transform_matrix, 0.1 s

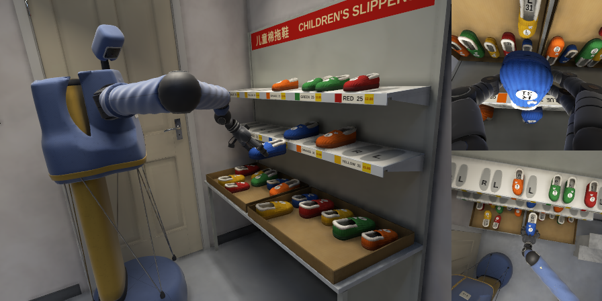R 699 -341 365, 66 7 -75, -11 99 0, 79, tips 0 -52 177, 15 50 178, -15 51 178. Base. Camera 171 -1548 729, 28 93 -26, 95 -31 -9
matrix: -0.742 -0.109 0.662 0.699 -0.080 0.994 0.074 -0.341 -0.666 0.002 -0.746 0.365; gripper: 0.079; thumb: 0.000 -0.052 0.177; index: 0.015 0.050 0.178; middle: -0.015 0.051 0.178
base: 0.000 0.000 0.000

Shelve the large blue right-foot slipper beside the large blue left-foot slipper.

matrix: -0.747 -0.118 0.654 0.691 -0.088 0.993 0.078 -0.292 -0.659 0.001 -0.752 0.391; gripper: 0.065; thumb: 0.000 -0.032 0.174; index: 0.015 0.035 0.176; middle: -0.015 0.035 0.176
